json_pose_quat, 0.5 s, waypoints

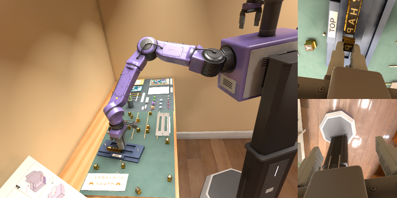R 376 -196 498, 0 0 -100, 0 -100 0, 94. L 118 695 77, 0 0 -100, 83 -56 0, 15. Base. Camera -594 673 729, 85 -17 -50, -26 -96 -11
{"right": {"position": [0.376, -0.196, 0.498], "rotation": [0.001, -1.000, 0.000, 0.000], "gripper": 0.094}, "left": {"position": [0.118, 0.695, 0.077], "rotation": [0.002, 0.882, 0.472, 0.002], "gripper": 0.015}, "base": [0.000, 0.000, 0.000]}

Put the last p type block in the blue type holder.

{"left": {"position": [0.119, 0.694, 0.057], "rotation": [0.002, 0.881, 0.473, 0.002], "gripper": 0.000}}
